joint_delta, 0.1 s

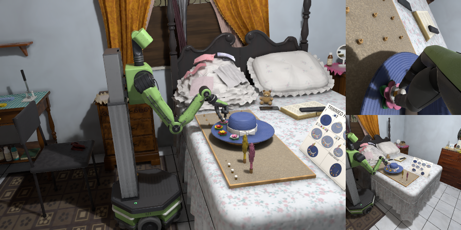R joints 24 -3 117 -100 -33, 550 -155 117, 15 -29 -95, 89 45 0, 3, tips 15 33 124, 16 58 125, 7 45 63, -10 44 56. Torso joints 534. Base. Camera 60 -1944 872, 9 93 -36, 99 -12 -7

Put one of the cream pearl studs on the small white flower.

R498500500502500497t501510497i501492497m500500500r500500500 B500500500
